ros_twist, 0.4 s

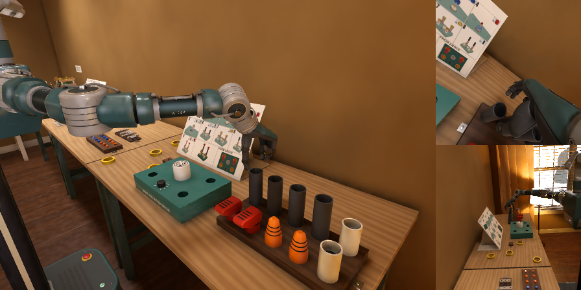R 518 -660 170, 0 1 -100, 100 0 0, 63, tips 15 8 124, 24 86 126, 6 86 125, -10 41 66, -22 38 59. Base. Camera -3 -1101 498, 60 70 -37, 74 -67 -5

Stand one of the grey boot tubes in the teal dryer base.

twist: {linear: {x: 0.001, y: 0.000, z: -0.008}, angular: {x: -0.01, y: -0.01, z: 0.00}}
gripper: {position: 0.061}
thumb: {thumb_x: 0.000, thumb_y: 0.005, thumb_z: 0.000}
index: {index_x: 0.000, index_y: -0.005, index_z: 0.000}
middle: {middle_x: 0.000, middle_y: -0.006, middle_z: 0.000}
ring: {ring_x: 0.000, ring_y: 0.000, ring_z: 0.000}
little: {little_x: 0.000, little_y: 0.000, little_z: 0.000}
cmd_vel: {linear: {x: 0.000, y: 0.000}, angular: {z: 0.000}}
